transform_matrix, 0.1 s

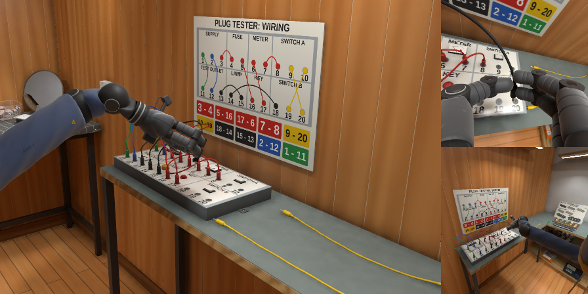R 777 -94 164, 80 -18 -58, 2 -94 33, 1, tips 0 -13 159, 15 7 158, -15 13 161. Base. Camera 244 -1148 546, 47 83 -30, 87 -49 1
matrix: 0.603 0.025 0.798 0.777 0.279 -0.943 -0.182 -0.094 0.748 0.333 -0.575 0.164; gripper: 0.001; thumb: 0.000 -0.013 0.159; index: 0.015 0.007 0.158; middle: -0.015 0.013 0.161
base: 0.000 0.000 0.000

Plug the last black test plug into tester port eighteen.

matrix: 0.416 -0.088 0.905 0.761 0.271 -0.938 -0.216 -0.096 0.868 0.335 -0.367 0.167; gripper: 0.000; thumb: 0.000 -0.007 0.155; index: 0.015 0.005 0.157; middle: -0.015 0.005 0.158
